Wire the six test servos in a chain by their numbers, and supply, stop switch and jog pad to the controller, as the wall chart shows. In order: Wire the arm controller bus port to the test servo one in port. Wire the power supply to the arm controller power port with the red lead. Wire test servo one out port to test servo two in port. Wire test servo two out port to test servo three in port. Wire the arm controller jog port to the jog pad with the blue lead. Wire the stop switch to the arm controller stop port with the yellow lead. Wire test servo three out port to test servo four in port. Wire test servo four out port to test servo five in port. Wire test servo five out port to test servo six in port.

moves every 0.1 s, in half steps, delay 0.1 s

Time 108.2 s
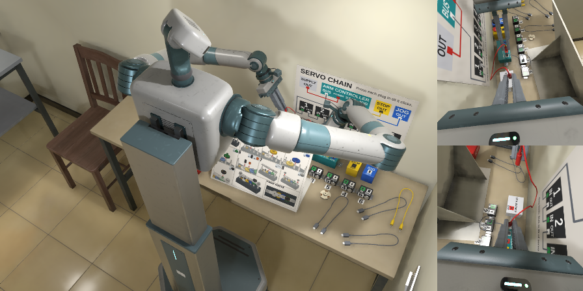C549 R584844556454583531554499584010e613757456 L553829575544585471446500416010e441770615

R549558476 L540620487500500494500e533560452
R527562486 L529616490e526556454
R511560493 L519608493498498496500e519554456
R503546497 L508590496
R498532499 L501570498500498497500
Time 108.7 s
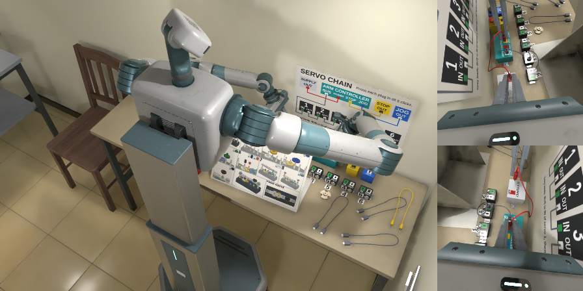C549 R591856553454584530554499584010e611761456 L560852572545584470445500416010e446780607

R498516499 L499544502
R496508499501500498500 L497526500
hold
L498504499
hold
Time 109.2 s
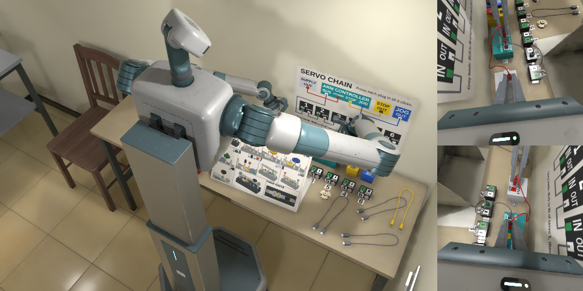C549 R591860553455584531554498584010e610764457 L560861572546584471446501416010e446785603

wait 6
R497496500 L496496499
hold
hold
hold
R496500499 L497500500
R496502499 L498502499
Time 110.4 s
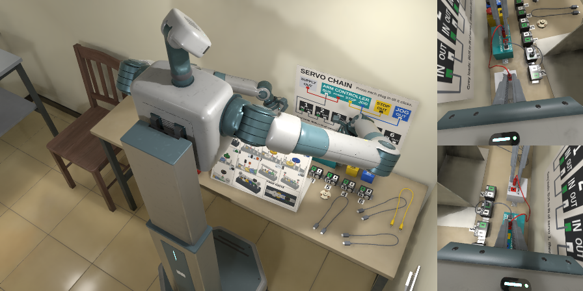C549 R591860553455584531554498584010e610764457 L560861572546584471446501416010e446785603

R497508497 L500508497
R497510497 L501510498
R496514499 L500514500
R496516499498500499500 L498516499
R497518500 L498518499
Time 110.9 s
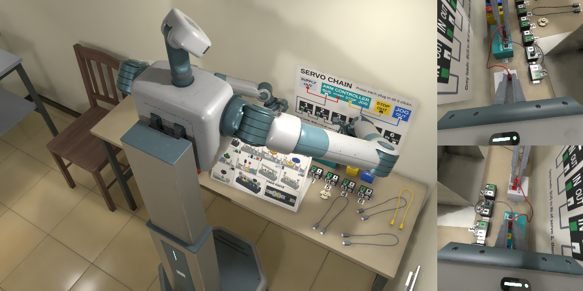C549 R591863553455584531554498584010e609765458 L560864572546584471446500416010e447786602

R497520500 L498520499
R497520500 L497520497
R496522499 L497522497
R496522499 L498522499
hold
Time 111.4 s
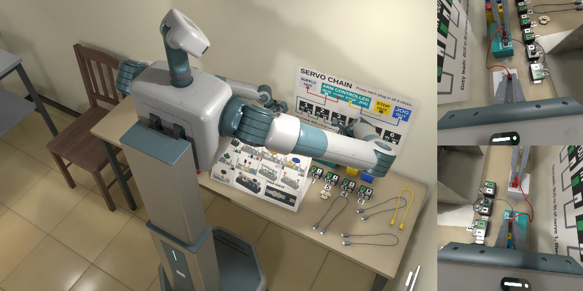C549 R591866553455584531554498584010e608767459 L561867572547583471446501416010e447788600

R496510499 L497508497
R496506499 L496504499
R496502499 L496500499
R496498499 L496496499
R496496499
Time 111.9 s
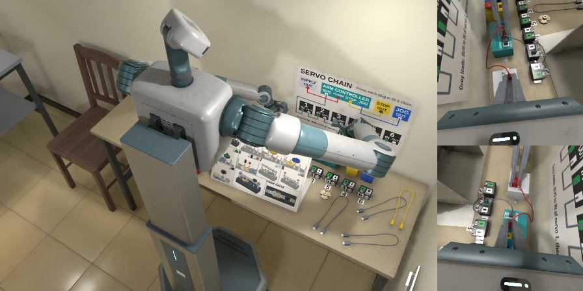C549 R591866553455584530554498584010e608767459 L561867572547583471446501416010e447788600

hold
hold
hold
hold
R496496499500500500515 L496496499498500499514
R496496499500500500509 L496496499498500499509
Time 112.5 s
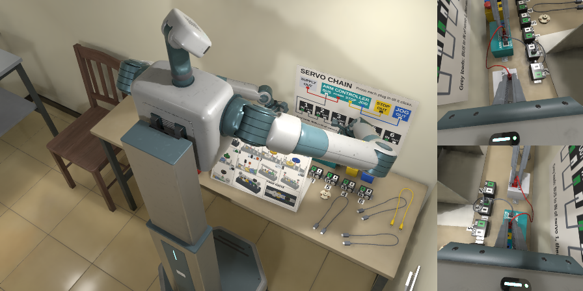C549 R591866553455584530554498584010e608767459 L561867572546584471446501416010e447788600

hold
R498498499
R501496498 L497494500
R503490497 L493488502
R506476492e507484495 L486476507
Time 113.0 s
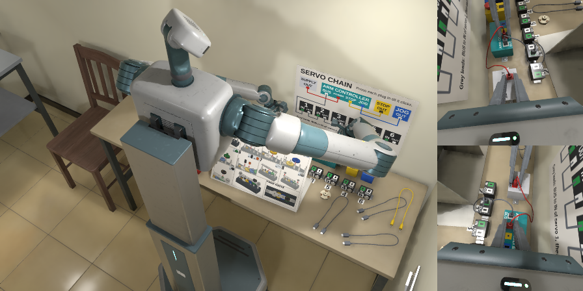C549 R591865553455584530554498584019e609767458 L560866572547583470446500416019e446788601

R514458486e512474489 L478460510
R523436482500500500503e515462479 L472442515502500501500
R527416481e517454473 L466424519503500505500
R524398481502500501505 L465414520507500511500
R516388487 L468412520511498517500
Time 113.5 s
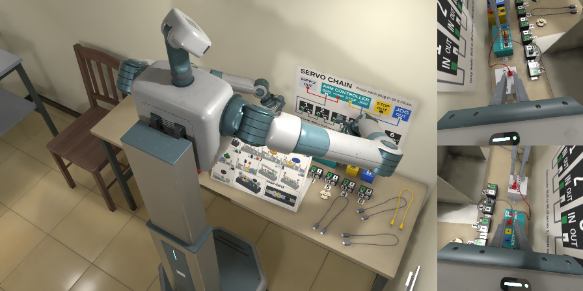C549 R595854550455584530554498584026e612758452 L555856575545584472446501416019e441781608

R496388499500500503506 L472414515515496526503e533426535
R472398515 L478418510518496531500e559418526
R445416532499500502507 L482422509520494538505
R421434548 L481430507522494539500
R402448561500500503506 L473444514522494542500
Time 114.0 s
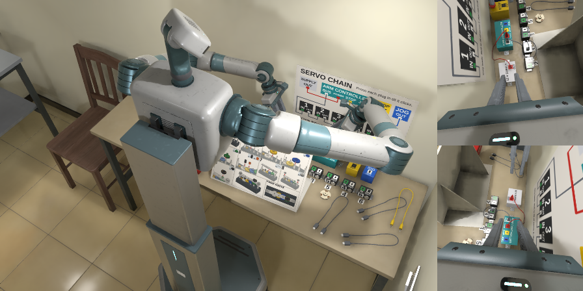C549 R593833551455584531554498584039e614750449 L551839578530594482448501414024e448768613

R391456568e501506564 L459462518522494542500
R386460571500500503507e500508575 L444486523522494542504
R383464571500498503500e496510583 L429510529522492542500
R387466567500498503505e493510583 L414532535522492542500
R396468562e490510580 L404546540521492544500
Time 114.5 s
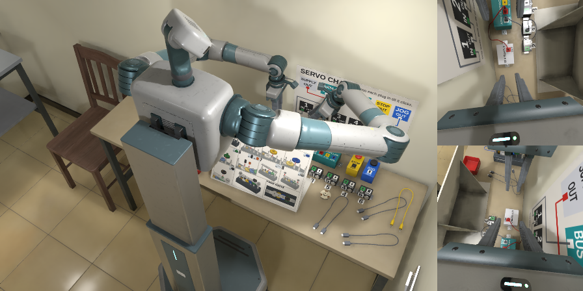C549 R568823568453583531554499584057e614751466 L540834584498600501453500411028e462756612

R414474550500500503503 L397554542521492544505
R433478540 L396556543519490542500
R455486525 L393558541519490542500
R473490514 L392558542519490542500
L387558544518490544505e508530481
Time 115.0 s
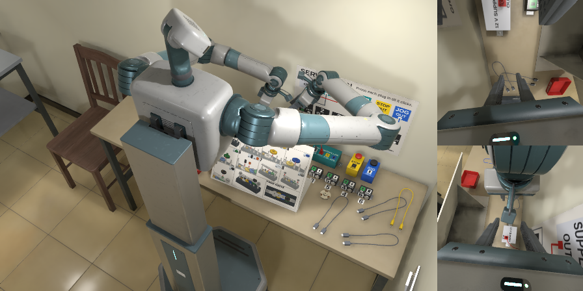C549 R553819577452582530554500584060e613753476 L521845592469594514459500409033e464759610

L386554548518490544500e507526482
L384548551517490543503e508524484
R497498500 L384542554517492543500e503528484
L391538555515492538500e499532483
L401536553513492534500e498538480
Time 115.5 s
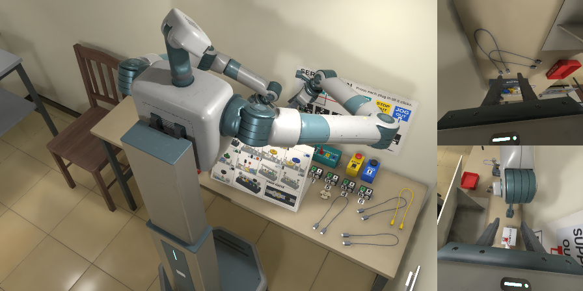C549 R552818578452582531554500584060e612753477 L494858605437574522467500406041e464766606

L419538544508494528500
L438542534506496521500
L459546521505498512503
L475542511
L487534503502500501500
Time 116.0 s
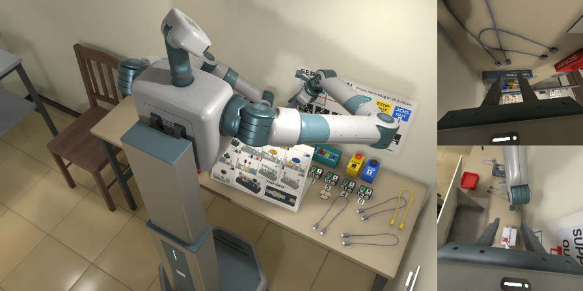C549 R552818578452582531554500584060e612753477 L479867613424560523471500404044e463775601

L493522502
L496512499
hold
hold
L498500499
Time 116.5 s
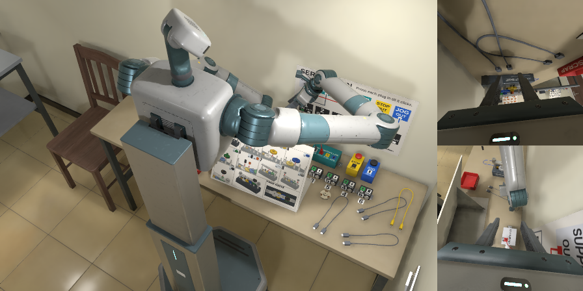C549 R552818578452582531554500584060e612753477 L478871614424560523471500404044e464777600

hold
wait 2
L494506500500500500491
L492514501500500500482
L489524501
L487530500
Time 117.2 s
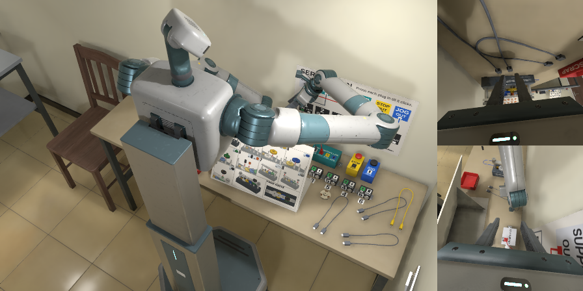C549 R552818578452582531554500584060e612753477 L478874614423560523471500404026e464778598

L487530500
L490524499
L494514500500502497500
L496508499
hold
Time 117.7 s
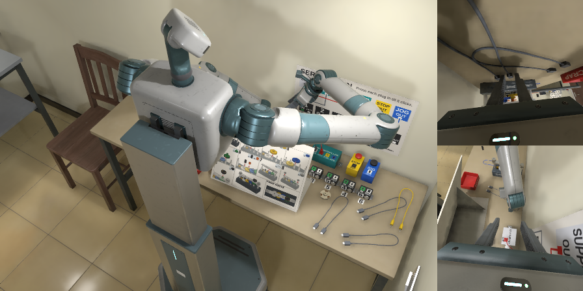C549 R552818578452582531554500584060e612753477 L476879614424560523470500404026e464781596

L496500499500500500500
hold
L498498499500500500473
hold
hold
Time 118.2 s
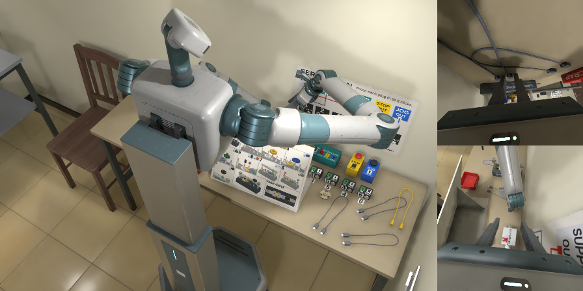C549 R552818578452582531554500584060e612753477 L476879614424560524470500405014e464781596

hold
hold
L496498499
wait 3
L498492499
L498482499
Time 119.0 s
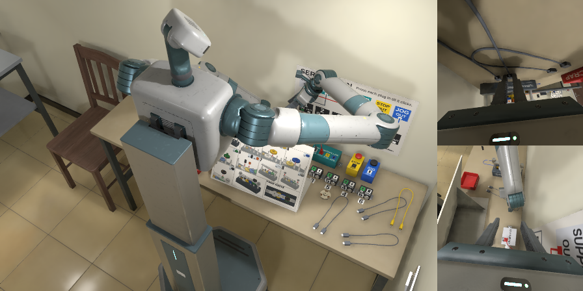C549 R552818578452582531554500584060e612753477 L476879614424560524470500405014e463781596

L498464499500500497500
L497448500498500496500e485460540
L497428503496502489500e469440562
L495412503494502482500e453422578
L493396505491504474500e427408590
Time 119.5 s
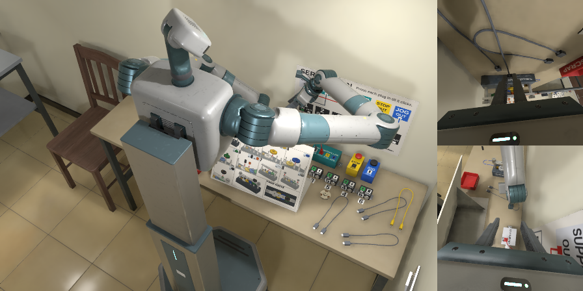C549 R552818578452582531554500584060e612753477 L477867614428566524468500405014e457771607

L491384505487504468500
L491378508487506463500
L489376509484506460500
L488374508482508459500
R494500500501500498503 L489372507482508459500
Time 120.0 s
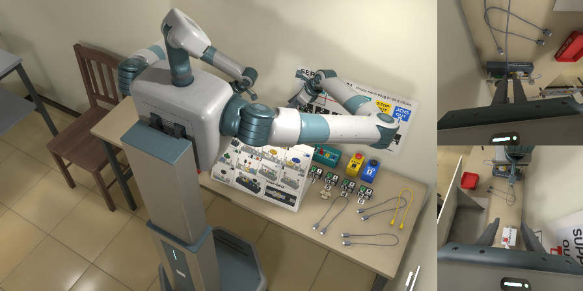C549 R552818578452582531554500584060e612753477 L475841616451585520463500407014e434749626

R483504504 L489372507482508459500
R468508510500500500505 L492372506482508459500e372418526
R448516519 L491370508481508458500e373422514
R429526529500500500508 L492370506481508458500e370424506
R408536538 L492370506479508459500
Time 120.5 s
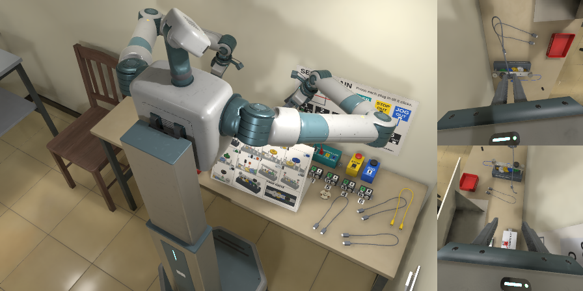C549 R545821581452582531554500584076e610756482 L474813618481598509457501409014e405731631

R393540544500500500509 L495368503479510459500
R383542546 L499364502478510458500
R381544549501502498508e443544590 L501364498478508458500
R381546549e436544589 L504362495477508459500
R381548549501500498508e430546587 L505362494478508461500
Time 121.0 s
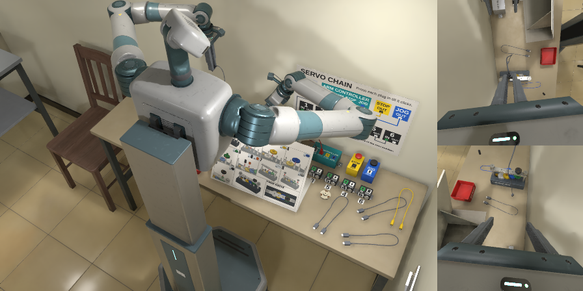C549 R523830591452582531554500584093e603764497 L473787618510599495452500412014e384722629

R385550550502500501500e425548583 L508368494478510464500
R392550551502500501505 L509378492481508466500
R409546546 L509398492483508473500
R425540539 L506420492487504478500
R447528529 L504448493490504487500
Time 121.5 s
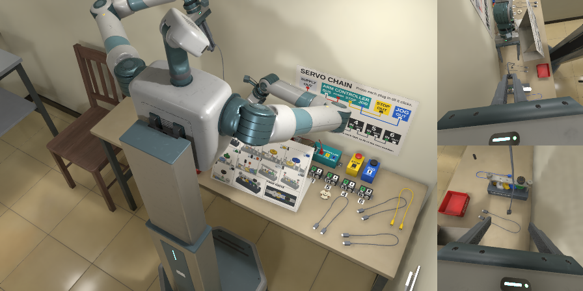C549 R498842603452582531554500584106e584775517 L475759618534592479446500416014e369716624

R465518517 L504470493
R482508509
R493502502501502498503
L503498497
R500498497500500500500
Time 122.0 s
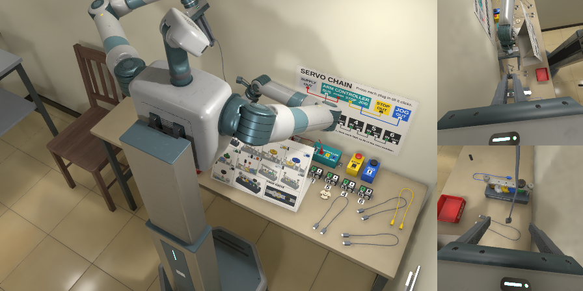C549 R493845606452582531554500584109e580778520 L475756617537590476446500416014e369716623

hold
hold
hold
hold
hold
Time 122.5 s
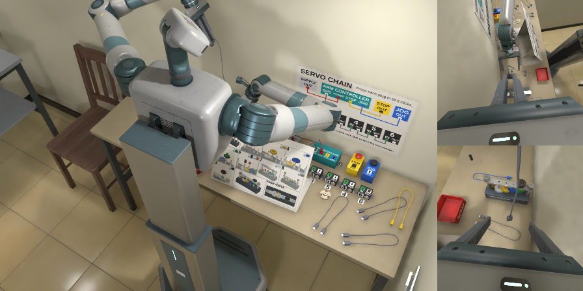C549 R493845606452582531554500584109e580778520 L475756617537590476446500416014e369716623

hold
hold
R504498495 L502498494
L504498493
hold
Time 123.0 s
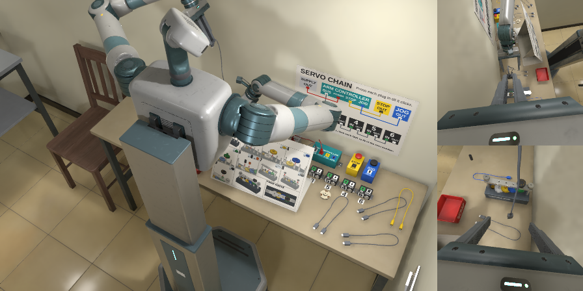C549 R494845606452582531554500584109e580778520 L475756617537590476446500416014e369716623

R501498496
hold
hold
hold
hold
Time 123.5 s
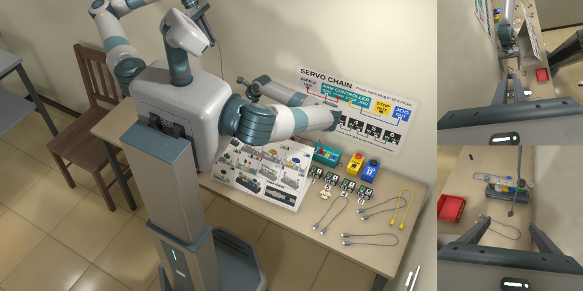C549 R494845606452582531554500584109e580778520 L476756617537590476446500416014e369716623

hold
hold
hold
hold
hold
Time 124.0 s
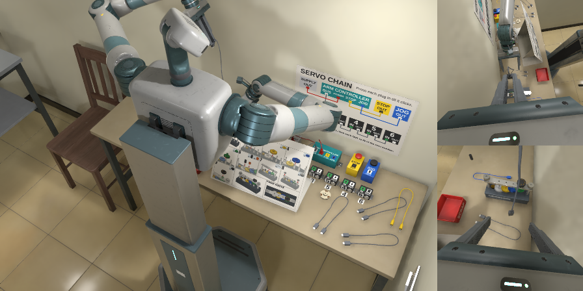C549 R494845606452582531554500584109e580778520 L476756617537590476446500416014e369716623

hold
hold
hold
hold
hold
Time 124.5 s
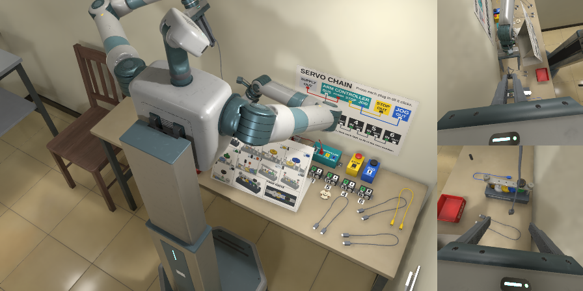C549 R494845606452582531554500584109e580778520 L476756617537590476446500416014e369716623

hold
hold
hold
hold
hold
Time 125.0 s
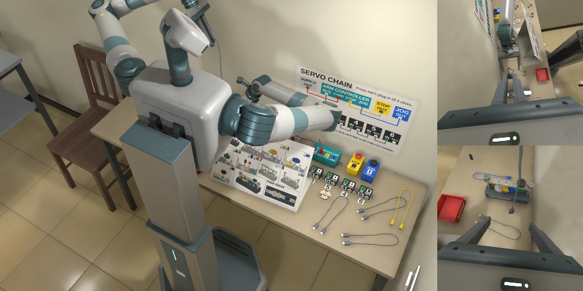C549 R494845606452582531554500584109e580778520 L476756617537590476446500416014e369716623

hold
hold
hold
hold
hold
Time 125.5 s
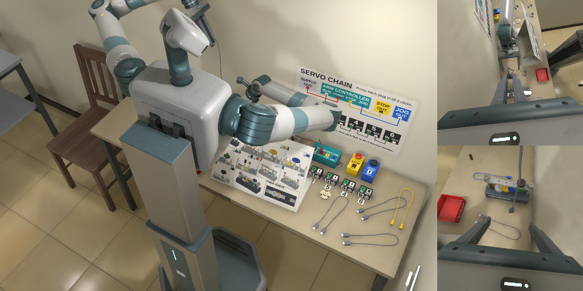C549 R494845606452582531554500584109e580778520 L476756617537590476446500416014e369716623

hold
hold
hold
hold
hold
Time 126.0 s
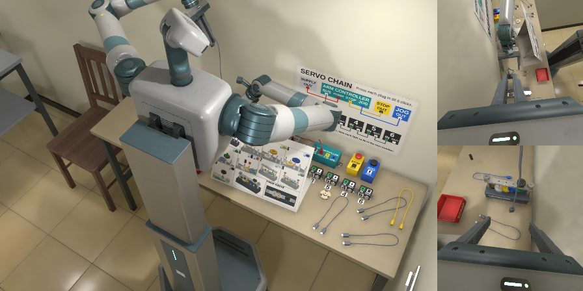C549 R494845606452582531554500584109e580778520 L476756617537590476446500416014e369716623

R493498502502494501481
R482498509503488503460
R468500520502480504460
R457500527503476505460
R455500525502476504467
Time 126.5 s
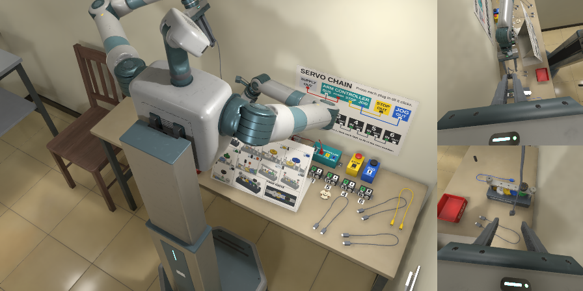C549 R490845608448581528547500588049e578777522 L476756617537590476446500416014e369716623

R459500521503482503493
R471498512
R483498504
R494498498500500500500
hold
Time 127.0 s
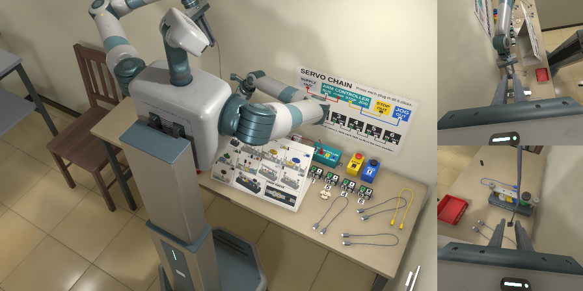C549 R483845612444580523538500593027e571777529 L475756617537590476446500416014e369716623

R500498497
R500498497500500500472
hold
hold
hold
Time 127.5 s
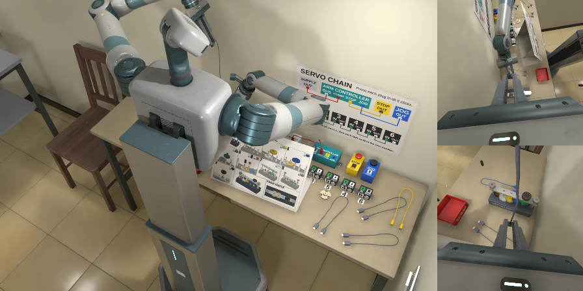C549 R483845612444580523538500593013e571778529 L475756617537590476446500416014e369716623

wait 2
R511498491 L509500489500500497500
R523498482 L518502481
R544498469500502500500 L534506469
R563498456500504500500e553494456 L549508457
R584498440500504500500e568490437 L565512445498500499500e554500519
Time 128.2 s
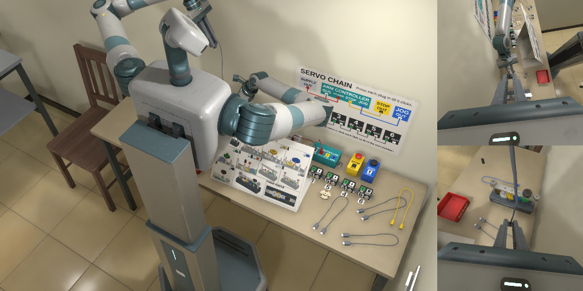C549 R489845608445580524539500592013e576777524 L480757613538589476446500416014e373716625

R600498430500504500500e577488424 L576516434e564500523
R610498422500504500500e579486412 L583518429498500496500e574502523
R612498419500506500500e577484405 L586520426498500496500e583506522
R614498420 L586518426498500496500
R614500420498504499500 L584520424498500496500
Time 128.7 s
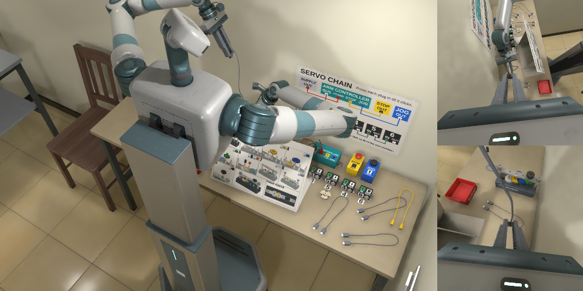C549 R510845594446580526543499591013e591775509 L496761600539589475446500416014e385716629

R614500420498506499500 L584520424498500496500
R614502420498506499500 L586520426
R612502419 L586520426498500496500e600508508
R614502420500504500500 L587520424497500495500e605508502
R612502422500506500500 L584522424
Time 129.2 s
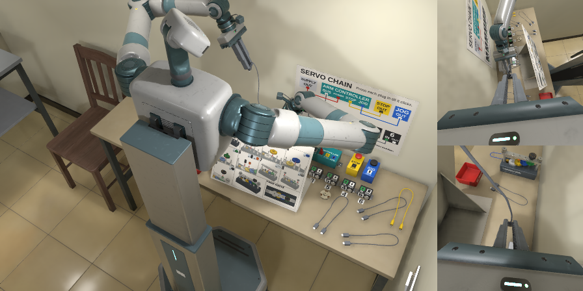C549 R535846576448581528546499589013e604770485 L515766584541587474446500416014e407718632

R612504422498506499500e531466406 L583522426498500496500
R611504421498506499500e525466411 L583522426498500496500
R611504421498506499500e519466415 L583524429498498496500
R602510421498506499500e514472418 L579530431498498496500
R591516422498506499500e509478427 L571538437498500496500
